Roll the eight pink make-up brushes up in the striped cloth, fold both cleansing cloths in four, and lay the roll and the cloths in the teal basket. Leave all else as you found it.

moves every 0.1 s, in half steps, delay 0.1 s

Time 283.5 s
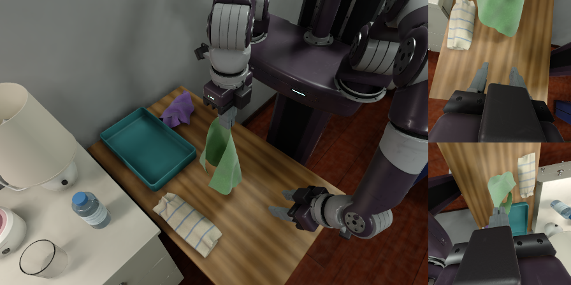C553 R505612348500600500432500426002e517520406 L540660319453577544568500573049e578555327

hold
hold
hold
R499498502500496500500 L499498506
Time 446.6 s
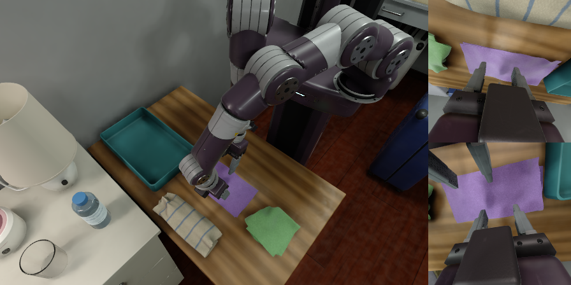C553 R505687363479595477424499565058e518564377 L498687344522595523425501566058e526581351

R504526496 L480526526
R504522497 L488528519
R501500503500500500500 L502498501500500500500
hold
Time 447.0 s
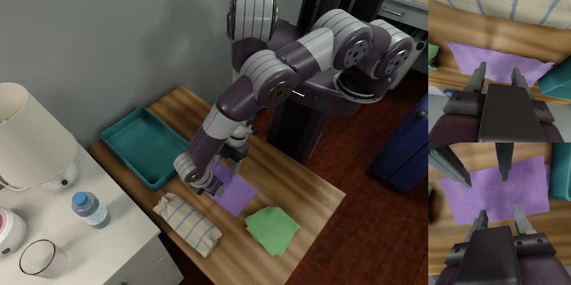C553 R505689362478595477425499566058e519565377 L497689346522595524424501565058e525583352

hold
hold
R502498501
L504498500
L513494493499500502500
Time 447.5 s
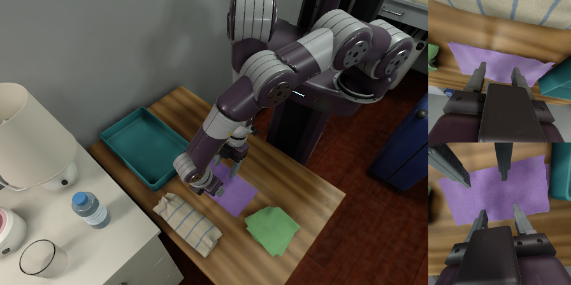C553 R505689362478595477425499566058e519565377 L497689346522594524424501565058e525583352

L522490482496500503500
L535488471496500504500
L543484463496500504500
L547482461496500504500
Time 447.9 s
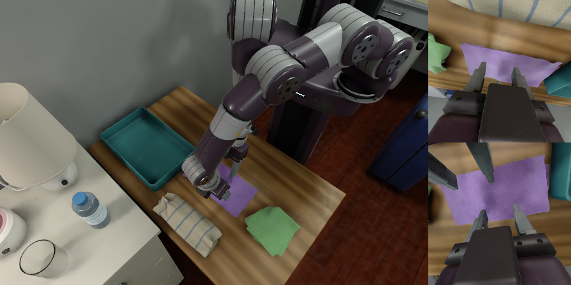C553 R505689362478595477425499566058e519565377 L504686339519596521424500565058e529576348

L547480463493500505497
L547480463493500505500
L547478465494500504500
L547478465494500504500
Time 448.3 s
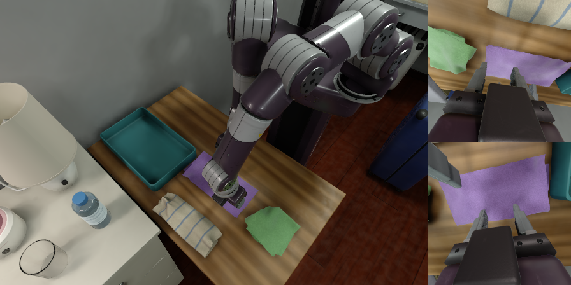C553 R505689362478595477425499566058e519565377 L513683332515597518424500565055e536568343

L547480465493500505500
L547480463493500505500
L547478463491500504497
L545478464491500504500
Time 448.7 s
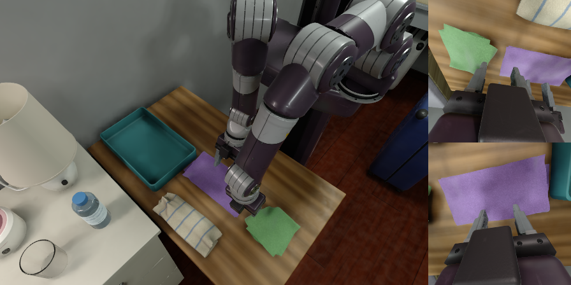C553 R505689362478595477425498566058e519565377 L524679323510599512424500565052e543561340

L544480466493500505500
L545480464493500505500
L540480469494500504500
L531484478495500502500
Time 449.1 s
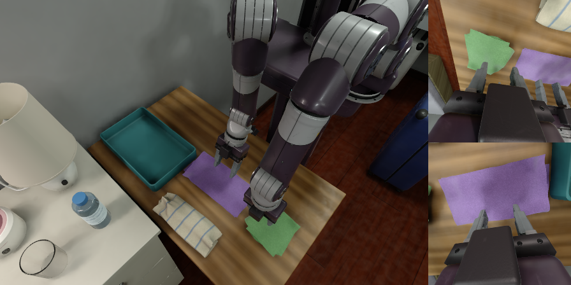C553 R505689362478595477425498566058e519565377 L533675316506600508424500565052e551556336

L518490487497500501497
L508496497
hold
L499498502
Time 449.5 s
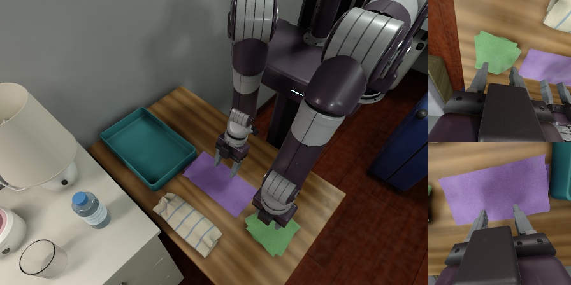C553 R505689362478595477425498566058e519565377 L535674314506600507424500565049e553555336

hold
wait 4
L500498504
hold
hold
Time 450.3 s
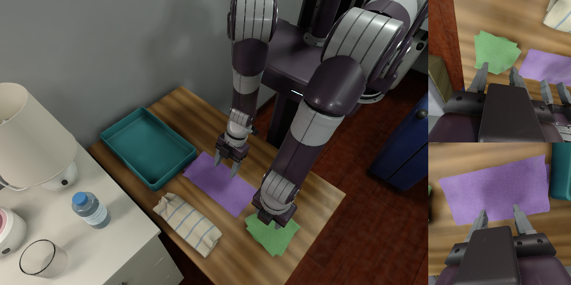C553 R505689362478595477425498566058e519565377 L535674314506600507424500565049e553555336

hold
R500496500499500497500
R498496499499498493500
R496494494498496486500
R496492491498494481497
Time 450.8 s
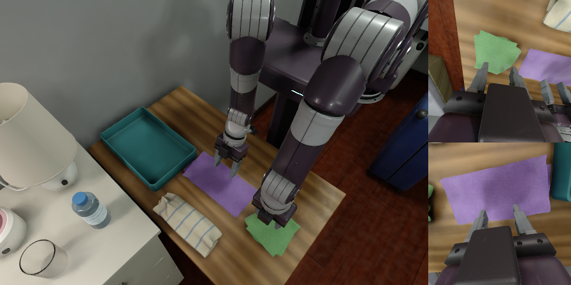C553 R505688361485596476423505564058e515564378 L535674314506600507424500565049e553555336

R494490490501494480500
R494492490505496482500
R493496487511498488500
R493500487516500495500
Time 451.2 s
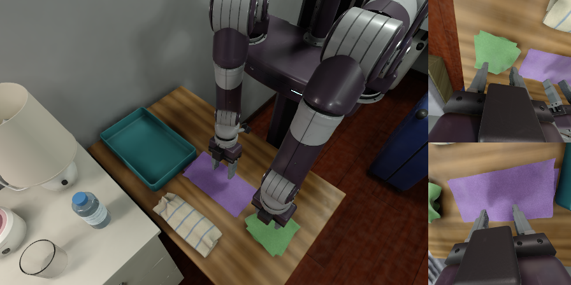C553 R503687359496598479422510562055e508562380 L535674314506600507424500565049e553555336

R494500490515502496500
R497500492513502497500
R496500491512500499500
R494502495512500499500
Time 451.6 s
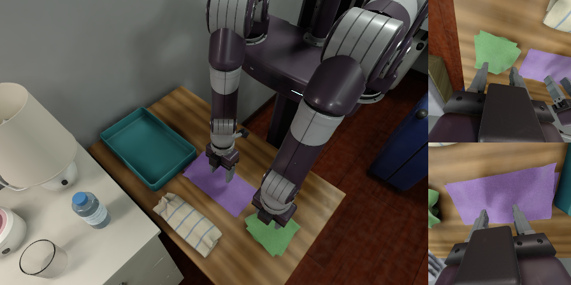C553 R502688356498600491423504564055e508563377 L535674314506600507424500565049e553555336

R490506497513502500500
R495512493515502496500
R499518493511500496500
R502522496
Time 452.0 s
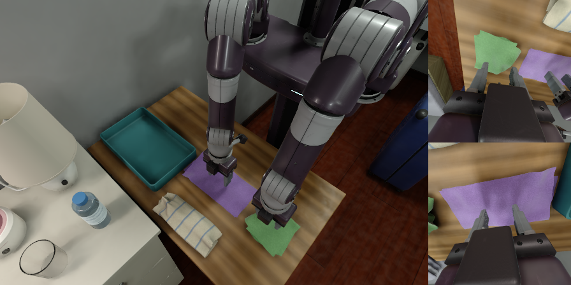C553 R501690354499600500424500565055e507567374 L535674314506600507424500565049e553555336

R502520501
R501512503
R501506503500500500500
hold
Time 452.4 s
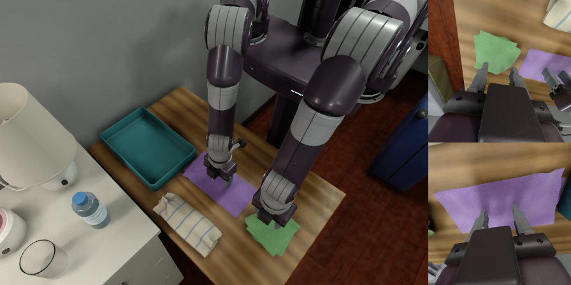C553 R501694354500600500424499564055e507570373 L535674314506600507424500565049e553555336

R499498502
hold
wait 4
R501502503
R501504503
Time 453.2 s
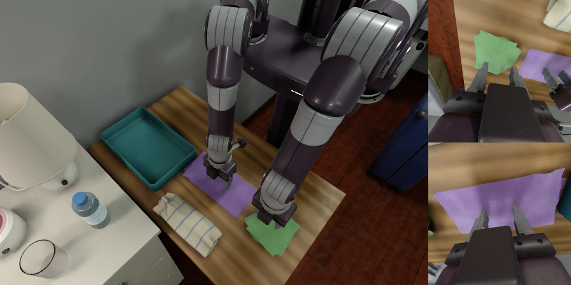C553 R501694354500600500424499564055e507570373 L535674314506600507424500565049e553555336

R502504501
R500504500
R499504502
R501504503
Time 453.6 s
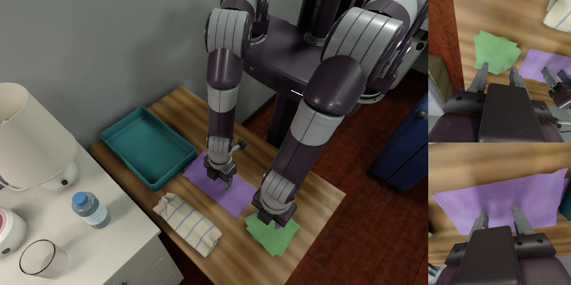C553 R501695354500600500424499564055e507571373 L535674314506600507424500565049e553555336

R501504503
R501504503
R500504504
L499498502
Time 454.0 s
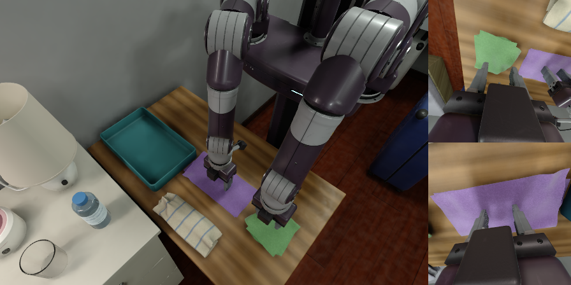C553 R501696354500600500424500564055e506572373 L535673314506600507424500565049e553555336

R501504503
hold
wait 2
R501504503500500500500
hold
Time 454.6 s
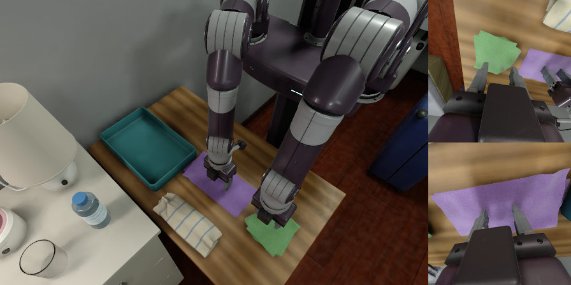C553 R501696354500600500424500565055e506572373 L535673314506600507424500565049e553555336

hold
hold
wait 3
R501504503500500500495
hold
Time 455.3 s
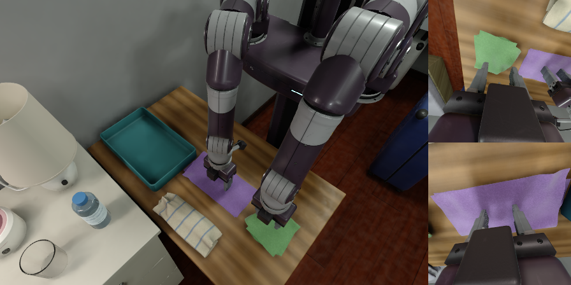C553 R501696354500600500424500565055e506572373 L535673314506600507424500565049e553555336

hold
R500504504
R500504504501500498496
hold
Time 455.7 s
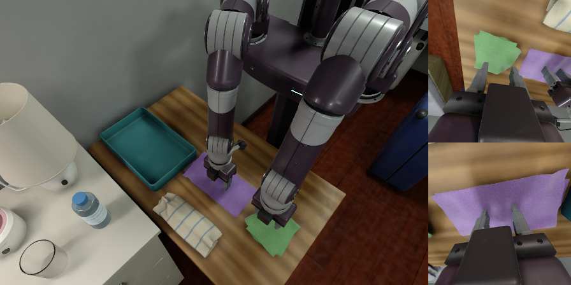C553 R501696354500600499424500564047e506572373 L535673314506600507424500565049e553555336

R500504504500500500495
hold
R501504503500500500495
hold
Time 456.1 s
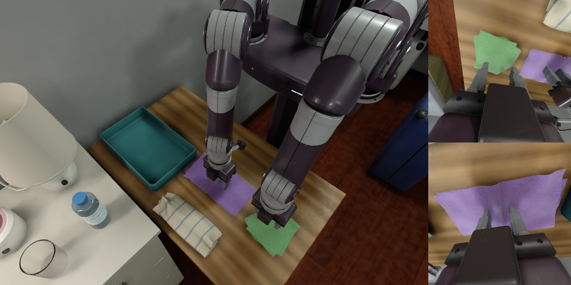C553 R501696354500600499424501565037e506572373 L535673314506600507424500565049e553555336

R500504504500500500496
hold
R500506504502500501495
hold
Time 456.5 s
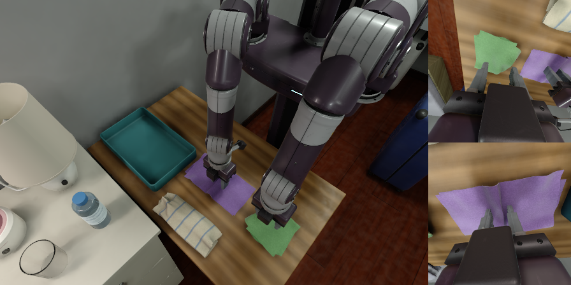C553 R501696354500600499424501565029e506572373 L535673314506600507424500565049e553555336

R502504505500500500495
hold
R499504506503500499496
hold
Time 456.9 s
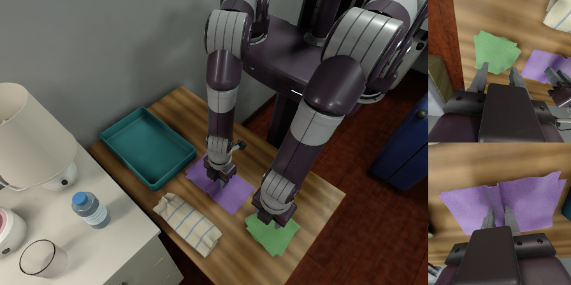C553 R501696354500600499424501565021e506572373 L535674314506600507424500565049e553555336

R500506504500500500495
hold
R500504504502500501495
hold
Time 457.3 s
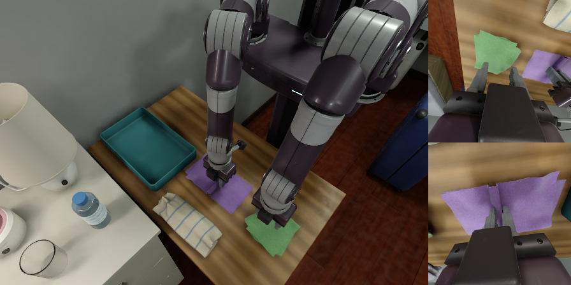C553 R501696354500600500424500565011e506572373 L535673314506600507424500565049e553555336

R502504505500500500496
hold
R500504504500500500497
hold
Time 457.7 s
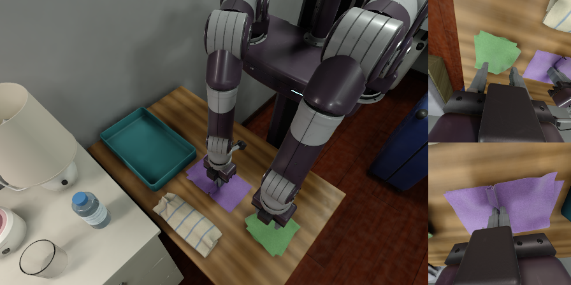C553 R501696354500600499424500565003e506572373 L535674314506600507424500565049e553555336

hold
hold
hold
R499506506501500498504
hold
